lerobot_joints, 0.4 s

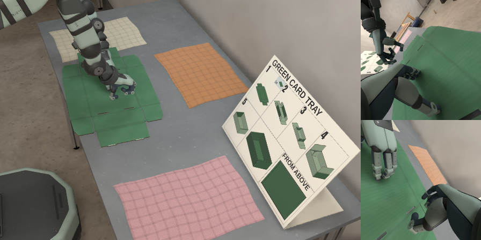R joints 114 -8 5 106 -4 27 -9, 503 -103 54, -2 0 -100, 95 30 -2, 25, tips 13 14 91, 13 65 91, 6 36 62, -9 34 56. L joints 90 24 42 88 5 -12 -104, 468 54 13, 2 -2 -100, -12 99 -3, 81, tips 14 9 103, 18 -89 104, 3 -89 105, -11 -90 102. Torso joints 795. Base. Camera 317 -1219 982, 25 69 -68, 95 -32 2
{"right_j1.pos": 114.0, "right_j2.pos": -7.9, "right_j3.pos": 5.5, "right_j4.pos": 105.6, "right_j5.pos": -3.9, "right_j6.pos": 27.3, "right_j7.pos": -8.9, "right_grip.pos": 30, "right_thumb_x.pos": 13.0, "right_thumb_y.pos": 13.7, "right_thumb_z.pos": 90.7, "right_index_x.pos": 13.3, "right_index_y.pos": 65.5, "right_index_z.pos": 91.5, "right_middle_x.pos": 5.6, "right_middle_y.pos": 36.1, "right_middle_z.pos": 62.0, "right_ring_x.pos": -8.6, "right_ring_y.pos": 34.0, "right_ring_z.pos": 55.6, "left_j1.pos": 90.4, "left_j2.pos": 24.0, "left_j3.pos": 42.4, "left_j4.pos": 88.0, "left_j5.pos": 5.0, "left_j6.pos": -12.0, "left_j7.pos": -104.3, "left_grip.pos": 100, "left_thumb_x.pos": 13.9, "left_thumb_y.pos": 8.7, "left_thumb_z.pos": 102.5, "left_index_x.pos": 17.7, "left_index_y.pos": -89.0, "left_index_z.pos": 104.3, "left_middle_x.pos": 2.9, "left_middle_y.pos": -88.9, "left_middle_z.pos": 105.0, "left_ring_x.pos": -10.5, "left_ring_y.pos": -90.1, "left_ring_z.pos": 102.1, "t1.pos": 794.7, "forward.pos": 0.0, "left.pos": 0.0, "turn_left.pos": 0.0}

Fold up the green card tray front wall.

{"right_j1.pos": 108.4, "right_j2.pos": -3.8, "right_j3.pos": -2.1, "right_j4.pos": 121.7, "right_j5.pos": -33.0, "right_j6.pos": 53.5, "right_j7.pos": -41.2, "right_grip.pos": 31, "right_thumb_x.pos": 12.9, "right_thumb_y.pos": 13.6, "right_thumb_z.pos": 90.7, "right_index_x.pos": 13.3, "right_index_y.pos": 64.7, "right_index_z.pos": 91.4, "right_middle_x.pos": 5.6, "right_middle_y.pos": 36.1, "right_middle_z.pos": 62.1, "right_ring_x.pos": -8.6, "right_ring_y.pos": 34.2, "right_ring_z.pos": 55.9, "left_j1.pos": 88.9, "left_j2.pos": 24.0, "left_j3.pos": 42.2, "left_j4.pos": 87.1, "left_j5.pos": 4.4, "left_j6.pos": -12.2, "left_j7.pos": -104.6, "left_grip.pos": 100, "left_thumb_x.pos": 17.9, "left_thumb_y.pos": 6.7, "left_thumb_z.pos": 102.5, "left_index_x.pos": 17.7, "left_index_y.pos": -89.0, "left_index_z.pos": 104.3, "left_middle_x.pos": 3.9, "left_middle_y.pos": -90.7, "left_middle_z.pos": 105.2, "left_ring_x.pos": -10.5, "left_ring_y.pos": -90.1, "left_ring_z.pos": 102.1, "t1.pos": 795.0, "forward.pos": 0.0, "left.pos": 0.0, "turn_left.pos": 0.0}
